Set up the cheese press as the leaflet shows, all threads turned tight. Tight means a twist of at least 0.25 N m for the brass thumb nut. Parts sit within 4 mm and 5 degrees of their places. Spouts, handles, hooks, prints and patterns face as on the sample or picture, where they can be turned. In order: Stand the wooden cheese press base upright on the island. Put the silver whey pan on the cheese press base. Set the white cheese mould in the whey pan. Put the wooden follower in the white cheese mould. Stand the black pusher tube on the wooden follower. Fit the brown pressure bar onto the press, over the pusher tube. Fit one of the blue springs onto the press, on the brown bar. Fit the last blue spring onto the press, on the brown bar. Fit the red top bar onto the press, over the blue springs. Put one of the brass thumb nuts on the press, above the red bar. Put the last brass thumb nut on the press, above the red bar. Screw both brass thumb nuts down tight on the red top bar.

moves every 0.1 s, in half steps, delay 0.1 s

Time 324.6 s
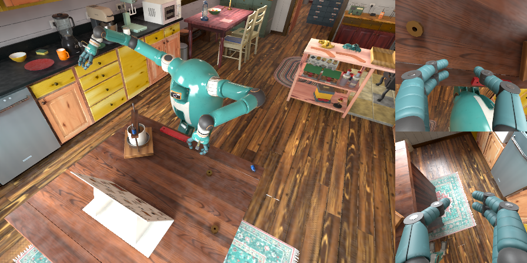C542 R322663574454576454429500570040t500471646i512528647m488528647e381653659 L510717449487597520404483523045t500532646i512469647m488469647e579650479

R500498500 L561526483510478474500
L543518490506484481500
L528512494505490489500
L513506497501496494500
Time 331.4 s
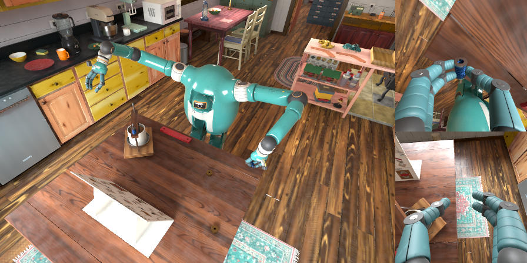C542 R361663509467576443413500550040t500471646i512528647m488528647e397653607 L586734443493596526401496487013t500514644i512483646m488485646e634653483

L417452530504532526500
L410460534504534528500
L405464536501534529500e478488480
L404468535499532529500e476486478
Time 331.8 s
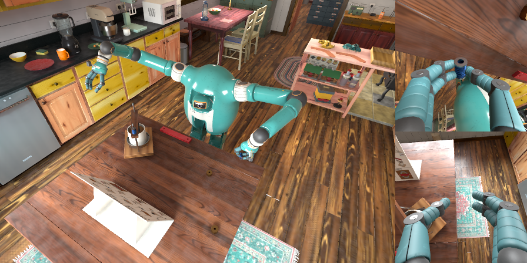C542 R361663509467576443413500550040t500471646i512528647m488528647e397653607 L567724450481593532403477510013t500514644i512483646m488485646e633652481

L405470536499530529500e472488477
L405472536499530529500
L406466534497530530500
L405466536497530530500
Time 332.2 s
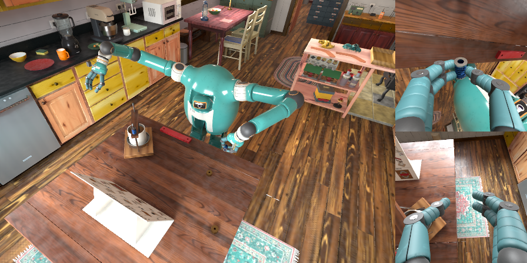C542 R361663509467576443413500550040t500471646i512528647m488528647e397654607 L546716458470588537416457532013t500514644i512483646m488485646e626649476

L405470536495528530500
L405470536495528532500
L405468536495528532500e460490476
L408468534493526531500
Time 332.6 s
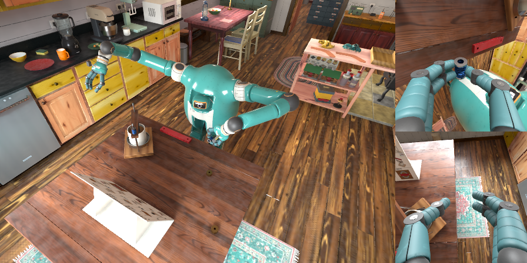C542 R361663509467576443413500550040t500471646i512528647m488528647e397653607 L525710466459581542437442551013t500514644i512483646m488485646e618648470

L406468534490524533500
L405470536490524533500
L405468536488524532500
L405468536488524532500e444506475
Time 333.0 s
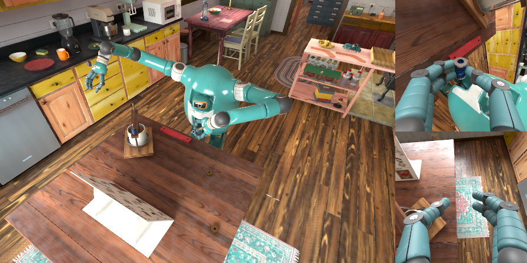C542 R361663509467576443413500550040t500471646i512528647m488528647e397653607 L501701475448572546467434567013t500514644i512483646m488485646e604648463

L406468534488522534500e441504478
L406468534486520534500
L405468536486520534500
L405470536486520534500
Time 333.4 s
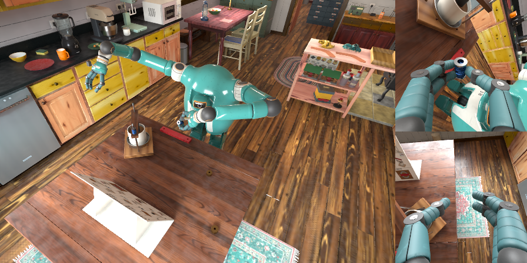C542 R361663509467576443413500550040t500471646i512528647m488528647e397653607 L482695482440564548492435576013t500514644i512483646m488485646e594649459

L405470536484518535500
L405468536484516535500e429512490
L405470536484516535500e426514493
L405470536482516535500e423518496
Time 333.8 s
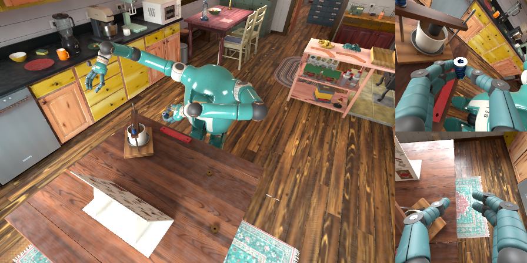C542 R361664509467576443413500550040t500471646i512528647m488528647e397653607 L461688490432553551519446582013t500514644i512483646m488485646e578653456

L405468536482514535500e421520502
L405470536482512535500
L405470536479512536500
L406470534479510536500
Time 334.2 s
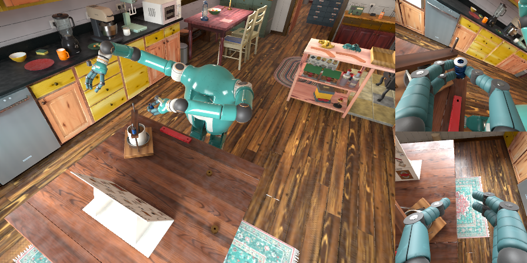C542 R361663509467576443413500550040t500471646i512528647m488528647e397653607 L440681498425541552540466585013t500514644i512483646m488485646e560657456

L406468534480508534500
L415472531480508532500
L425476530483506529500
L444484520487504520500
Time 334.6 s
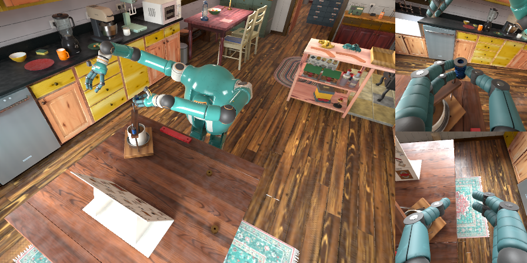C542 R361663509467576443413500550040t500471646i512528647m488528647e397653607 L420675505420530552552491585013t500514644i512483646m488485646e542663461

L466488513493502513500
L485494505496500507500
hold
Lt500470483i500526487m500526487
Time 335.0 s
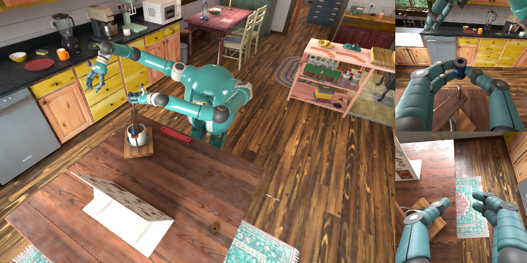C542 R361663509467576443413500550040t500471646i512528647m488528647e397653607 L414672508418525552553499585013t500514644i512483646m488485646e535667465

hold
hold
hold
L500498502
hold
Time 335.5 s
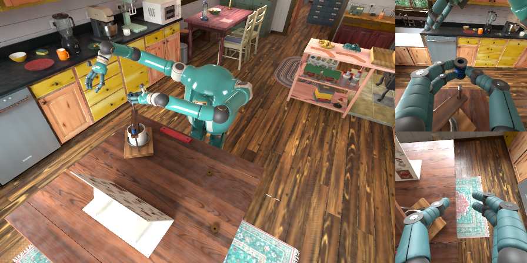C542 R361663509467576443413500550040t500471646i512528647m488528647e397653607 L414672508418525552553499585013t500515645i512483646m488485646e535667464

hold
hold
L502508500499500498500e502490500
L502516500495500495500
L502524500493500494500
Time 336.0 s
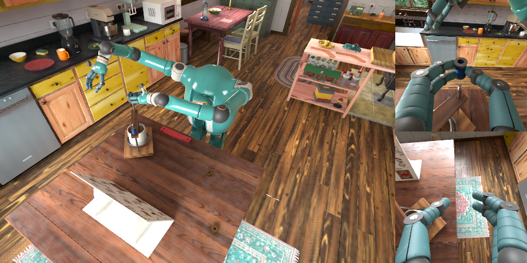C542 R361663509467576443413500550040t500471646i512528647m488528647e397653607 L414673508419527552553499585013t500515645i512483646m488485646e535664465

L500532500492500492500
L500528500494500492500
L500518500495500495500
L501510502
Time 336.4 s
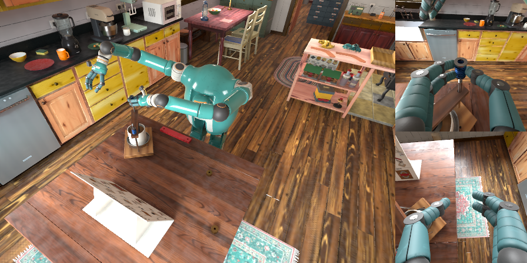C542 R361663509467576443413500550040t500471646i512528647m488528647e397653607 L414679508420534550553501585013t500515645i512483646m488485646e534664465

hold
hold
L499500498
hold
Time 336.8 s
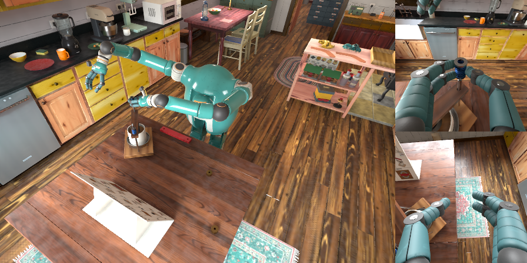C542 R361663509467576443413500550040t500471646i512528647m488528647e397653607 L414680508420535550553501584013t500515645i512483646m488485646e534663465

hold
L500502500
L500506500
L500510500
